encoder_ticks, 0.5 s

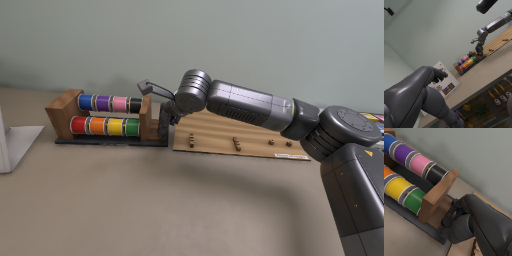R joints 120 42 -93 97 70 -68 74, 652 -148 842, 3 23 -97, 99 -17 -1, 13, tips 20 28 124, 15 67 125, 7 43 74, -10 40 66, -21 39 59. L joints 149 109 -37 128 136 -97 21, 200 331 1066, 45 -21 -87, -79 37 -50, 96, tips 15 12 123, 21 -106 124, 4 -106 125, -13 -107 122, -28 -104 102. Torso joints 98. Base. Head -24 20. Camera 239 -37 1173, 71 -39 -59, -39 -91 13
3413,2524,990,3149,2840,1271,2893,13,20,28,124,15,67,125,7,43,74,-10,40,66,-21,39,59,3746,3283,1623,3507,3595,947,2292,96,15,12,123,21,-106,124,4,-106,125,-13,-107,122,-28,-104,102,98,0,0,2048,1773,2272

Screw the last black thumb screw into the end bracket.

3413,2525,991,3150,2840,1270,2893,14,14,26,124,15,66,125,7,43,74,-10,41,66,-21,39,60,3747,3283,1624,3507,3595,946,2293,96,15,12,123,21,-106,124,4,-106,125,-13,-107,122,-28,-104,102,98,0,0,2047,1774,2272
